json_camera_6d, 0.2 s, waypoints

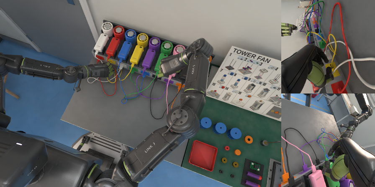R 123 -91 866, -6 15 99, -95 31 -11, 7, tips 17 31 107, 18 63 108, 7 43 74, -10 41 66, -21 39 59. L -177 -153 1006, 28 -56 78, -94 -33 10, 5, tips 17 -33 107, 18 -61 108, 7 -43 74, -10 -40 66, -22 -39 60. Base. Camera 951, 1 -32 -95
{"right": {"position": [0.123, -0.091, 0.866], "rotation": [0.319, 0.940, -0.123, -0.946, 0.307, -0.108], "gripper": 0.007, "thumb": [0.017, 0.031, 0.107], "index": [0.018, 0.063, 0.108], "middle": [0.007, 0.043, 0.074], "ring": [-0.010, 0.041, 0.066], "little": [-0.021, 0.039, 0.059]}, "left": {"position": [-0.177, -0.153, 1.006], "rotation": [-0.200, 0.756, 0.623, -0.938, -0.332, 0.103], "gripper": 0.005, "thumb": [0.017, -0.033, 0.107], "index": [0.018, -0.061, 0.108], "middle": [0.007, -0.043, 0.074], "ring": [-0.010, -0.040, 0.066], "little": [-0.022, -0.039, 0.060]}, "base": [0.000, 0.000, 0.000]}

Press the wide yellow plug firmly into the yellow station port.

{"right": {"position": [0.123, -0.090, 0.866], "rotation": [0.318, 0.940, -0.120, -0.946, 0.306, -0.110], "gripper": 0.008, "thumb": [0.017, 0.030, 0.107], "index": [0.017, 0.063, 0.108], "middle": [0.007, 0.044, 0.074], "ring": [-0.010, 0.041, 0.066], "little": [-0.021, 0.039, 0.059]}, "left": {"position": [-0.175, -0.154, 1.015], "rotation": [-0.200, 0.757, 0.623, -0.938, -0.332, 0.102], "gripper": 0.005, "thumb": [0.017, -0.032, 0.107], "index": [0.018, -0.062, 0.108], "middle": [0.007, -0.044, 0.074], "ring": [-0.010, -0.040, 0.066], "little": [-0.021, -0.039, 0.060]}, "base": [0.000, 0.000, 0.000]}
